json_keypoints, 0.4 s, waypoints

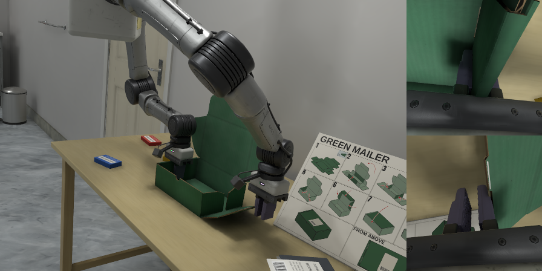R 466 -318 75, 0 0 -100, -53 85 0, 13. L 249 25 30, 0 1 -100, -53 85 1, 9. Base. Camera 159 -1278 542, 12 96 -27, 99 -9 11
{"right": {"points": [465.8, -318.6, 195.1, 474.3, -332.3, 75.1, 456.8, -304.1, 75.2]}, "left": {"points": [249.6, 24.2, 149.8, 241.5, 37.3, 29.9, 257.0, 12.7, 29.7]}, "base": [0.0, 0.0, 0.000]}

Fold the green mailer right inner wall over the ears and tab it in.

{"right": {"points": [444.7, -285.0, 240.3, 462.4, -313.8, 120.4, 426.9, -256.7, 120.3]}, "left": {"points": [249.5, 23.4, 145.8, 243.8, 32.5, 25.8, 254.5, 15.6, 25.7]}, "base": [0.0, -0.1, 0.000]}
